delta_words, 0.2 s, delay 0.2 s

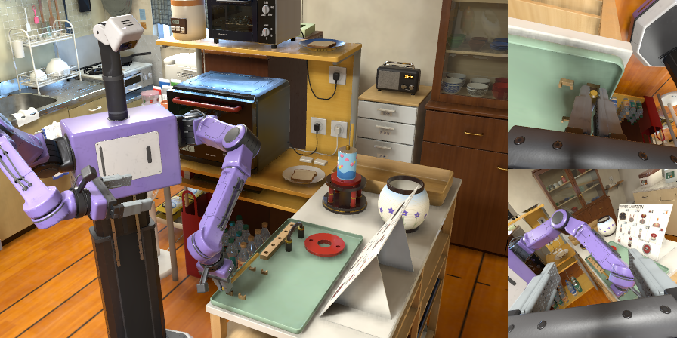R -289 563 1131, 77 15 62, 58 24 -78, 94. L -103 948 1281, 20 91 35, -88 1 48, 11. Base. Camera 1000, -1 41 91, 100 2 0

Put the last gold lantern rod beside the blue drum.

R away 1 tipaway 0 L right 43 up 61 away 57 tipnear 10 ccw 4 tipleft 1 close 11 B500500500
